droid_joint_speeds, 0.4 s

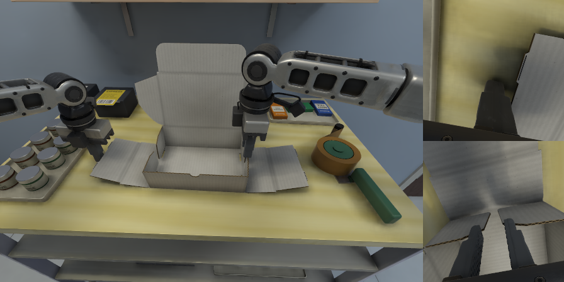R joints 90 27 -89 91 90 -90 -23, 472 -91 80, 1 0 -100, -100 6 -1, 27. L joints 92 52 -103 84 89 -80 29, 499 322 19, 1 5 -100, -6 -100 -5, 0. Torso joints 308. Base. Head 0 41. Camera 122 0 409, 75 0 -66, 0 -100 0

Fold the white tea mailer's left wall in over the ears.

[0.00, 0.00, 0.00, 0.00, 0.00, 0.00, 0.00, 0.75, 0.05, -0.04, 0.03, 0.05, 0.02, -0.07, 0.08, 1.00, 0.000, 0.000, 0.000, 0.000, 0.00, 0.00]
